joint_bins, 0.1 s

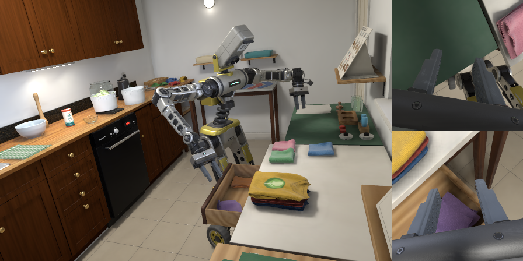R joints 22 100 -59 93 67 -7 34, 425 -596 909, 72 -15 -68, -19 -98 1, 46. L joints 62 67 -57 121 84 -85 32, 409 237 990, 20 -22 -96, -34 -93 14, 40. Torso joints 432. Base. Camera 1232 -1415 1501, -70 65 -31, 71 69 -14

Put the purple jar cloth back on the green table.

140 124 127 128 132 104 120 106 128 128 128 128 128 128 128 93 128 128 128 128
